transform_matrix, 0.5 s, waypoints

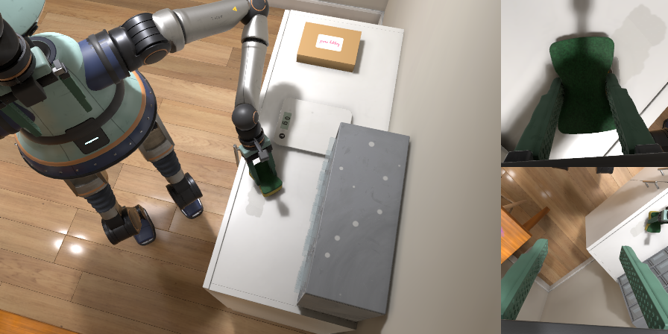R 284 20 1370, 0 0 -100, 0 100 0, 80. L 369 364 824, 43 0 -90, 0 -100 0, 44. Camera 759 144 1972, -35 16 -92, 50 86 -4
right matrix: -1.000 0.002 0.001 0.284 0.002 1.000 0.004 0.020 -0.001 0.004 -1.000 1.370; gripper: 0.080
left matrix: 0.903 0.000 0.431 0.369 -0.001 -1.000 0.001 0.364 0.431 -0.001 -0.903 0.824; gripper: 0.044

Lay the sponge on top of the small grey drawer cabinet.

right matrix: -1.000 0.002 0.001 0.284 0.002 1.000 0.003 0.021 -0.001 0.003 -1.000 1.370
left matrix: 0.906 -0.003 0.422 0.402 -0.005 -1.000 0.004 0.326 0.422 -0.006 -0.906 0.820; gripper: 0.043
